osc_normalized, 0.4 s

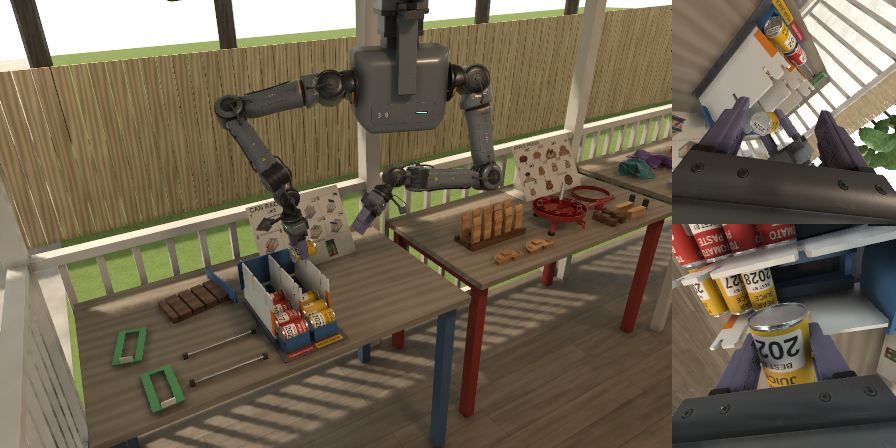R 265 -388 1036, 1 15 -99, -92 -38 -7, 53. L 284 -190 1121, 34 -64 -69, 74 -27 61, 74. Base. Camera 1746 -396 1872, -89 8 -44, 11 99 -4

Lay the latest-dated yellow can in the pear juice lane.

[-0.053, -0.171, -0.073, -0.204, 0.007, 0.031, 0.10, 0.000, 0.000, 0.000, 0.000, 0.000, 0.000, -0.58, 0.000, 0.000, 0.000]
